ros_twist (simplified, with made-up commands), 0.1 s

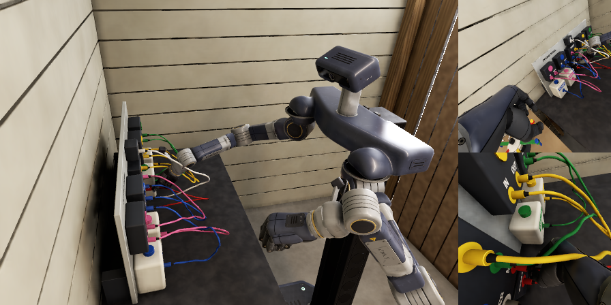R 674 -366 129, 70 22 -68, -12 -91 -41, 0, tips 12 38 125, 17 53 126, 6 44 67, -10 40 60, -21 40 55. L 407 343 441, 11 -25 -96, -88 43 -22, 12, tips 15 -28 124, 16 -66 125, 6 -44 75, -10 -40 66, -21 -39 59. Base. Camera 659 848 1014, -23 -83 -51, -97 25 2

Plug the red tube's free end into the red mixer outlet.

right_twist: {linear: {x: 0.000, y: 0.000, z: 0.000}, angular: {x: 0.00, y: 0.00, z: 0.00}}
right_gripper: {position: 0.006}
right_thumb: {thumb_x: 0.007, thumb_y: -0.014, thumb_z: -0.005}
right_index: {index_x: -0.003, index_y: 0.012, index_z: -0.005}
right_middle: {middle_x: 0.000, middle_y: 0.009, middle_z: 0.007}
right_ring: {ring_x: 0.000, ring_y: 0.000, ring_z: 0.000}
right_little: {little_x: 0.000, little_y: 0.000, little_z: 0.000}
left_twist: {linear: {x: -0.001, y: 0.004, z: -0.001}, angular: {x: 0.00, y: 0.00, z: 0.00}}
left_gripper: {position: 0.012}
left_thumb: {thumb_x: 0.000, thumb_y: 0.000, thumb_z: 0.000}
left_index: {index_x: 0.000, index_y: 0.000, index_z: 0.000}
left_middle: {middle_x: 0.000, middle_y: 0.000, middle_z: 0.000}
left_ring: {ring_x: 0.000, ring_y: 0.000, ring_z: 0.000}
left_little: {little_x: 0.000, little_y: 0.000, little_z: 0.000}
cmd_vel: {linear: {x: 0.000, y: 0.000}, angular: {z: 0.00}}
